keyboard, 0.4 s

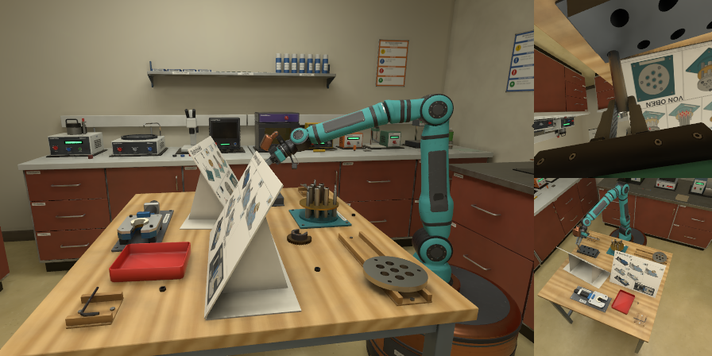R -32 292 1418, -82 57 -6, 7 0 -100, 18. Base. Camera 1262, 0 23 97, 100 0 0

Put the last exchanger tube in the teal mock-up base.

> d4 r82 s4 x9
